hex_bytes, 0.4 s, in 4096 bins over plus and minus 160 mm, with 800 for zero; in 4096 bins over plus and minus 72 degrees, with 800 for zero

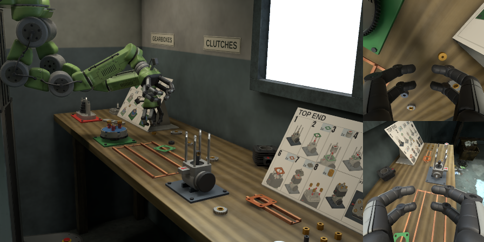R -61 280 1560, 57 60 -56, -71 1 -70, 28, tips 18 -22 131, 18 22 131, -18 21 130, -18 -22 130. L -132 490 1949, 7 100 -6, 41 2 91, 28, tips 19 22 131, 18 -22 130, -18 -22 131, -18 21 130. Base. Camera 548, 0 23 97, 100 -1 0

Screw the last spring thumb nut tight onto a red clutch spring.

81580480880780D7ECC7480080080080080080080080080080080080083497889D80B87C9DDC71800800800800800800800800800800800800800800800
